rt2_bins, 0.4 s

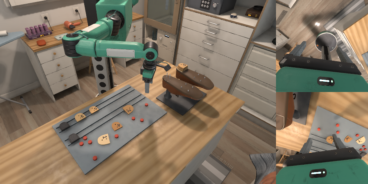R 342 -635 187, 0 1 -100, -16 -99 -1, 74. L 416 184 371, 0 0 -100, 0 -100 0, 110. Base. Camera 375 -1391 797, -9 75 -65, 99 12 0

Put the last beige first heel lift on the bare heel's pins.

0 83 73 103 127 128 161 84 128 128 128 128 128 128 0 128 128 128
